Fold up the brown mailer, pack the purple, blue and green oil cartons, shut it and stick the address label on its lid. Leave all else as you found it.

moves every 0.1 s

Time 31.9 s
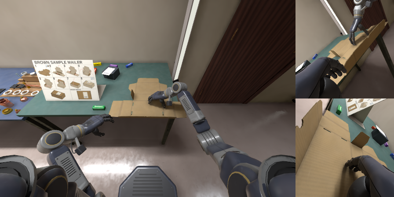C548 R510645363498600504408497538096t515487622i521606624m504608625r487607622l472604602e564616287 L435634312525595521450531419074t514498625i521408626m504408626r488408622l472406607e445632229 E500549

Rm503493501 L499544507500502500500i500491500l500493497
L510531513
L521515521
Rm503493502 L517504529497502502500
L508498535494505504500
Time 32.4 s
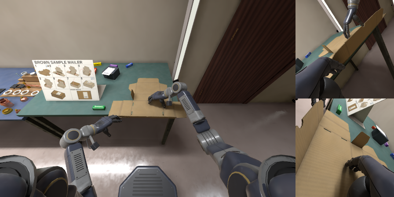C548 R510646363499600504407497538096t515487622i521606624m504607625r487607622l472604602e564616287 L440648321525595518448529420093t515507624i521399626m504399625r488398622l472399604e443632229 E500549

L506495538492506506500
Rm502493502 L509494536490504506500
L518494530489499506500
L528494523490494505500
L534495513492492505500
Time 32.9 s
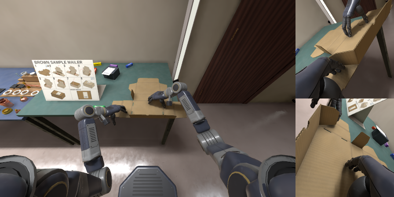C548 R510646363498600504407497538096t515486622i521606624m505606625r487607622l472604602e564616286 L448645337515599500444509418092t515507624i521400626m504399625r488398622l472399604e441633253 E500549

L537496504494491505500
Rm501493503 L537497495497490505500i500498499
L536498488500489505500
L533500481501488505500
Rm500493502 L527500478501488504500i502495498
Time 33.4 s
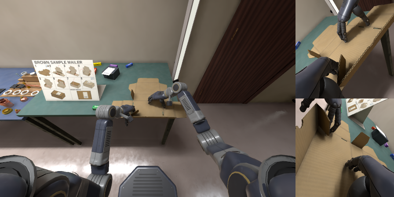C548 R510645363498600504407496537096t515487622i521606624m505606626r487607622l472604602e564616286 L466644333506600497461500408091t515507624i520402627m504399625r488398622l472399604e441633248 E500549

L507500494500497501500i502494497
L485500515499508497500i502494497
L470494523498512495500i501493496
L465486518498512495500
L464480511498510497500i500500499
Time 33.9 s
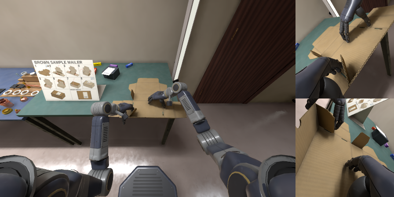C548 R510645363498600504407497537096t515486622i521606624m504606625r487607622l472604602e564616286 L459640337509599495452500412094t515507624i522396624m504399625r488398622l472399604e442633255 E500549

Rt498506501 L466479506498507498500i499502502
L478486503499504498500i499503502
L492495501
hold
hold
